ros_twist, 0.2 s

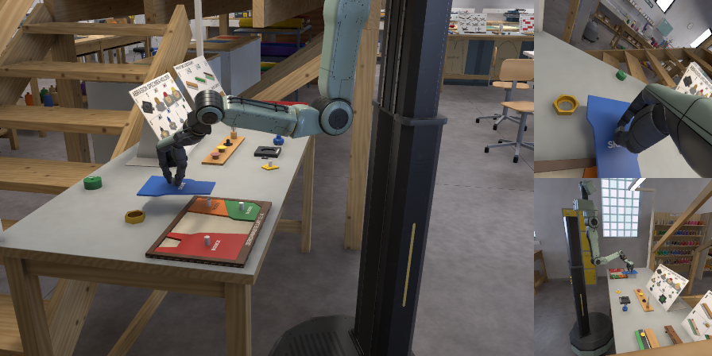R 543 -32 84, 3 -6 -100, 69 -72 6, 2, tips 19 40 148, 22 68 150, 8 54 76, -13 51 67. Base. Camera 473 1267 585, -14 -92 -36, -99 15 0

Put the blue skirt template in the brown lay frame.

twist: {linear: {x: -0.141, y: 0.221, z: -0.002}, angular: {x: -0.09, y: -0.04, z: -0.16}}
gripper: {position: 0.000}
thumb: {thumb_x: 0.000, thumb_y: 0.000, thumb_z: 0.000}
index: {index_x: 0.000, index_y: 0.000, index_z: 0.000}
middle: {middle_x: 0.000, middle_y: 0.000, middle_z: 0.000}
ring: {ring_x: 0.000, ring_y: 0.000, ring_z: 0.000}
cmd_vel: {linear: {x: 0.000, y: 0.000}, angular: {z: 0.00}}
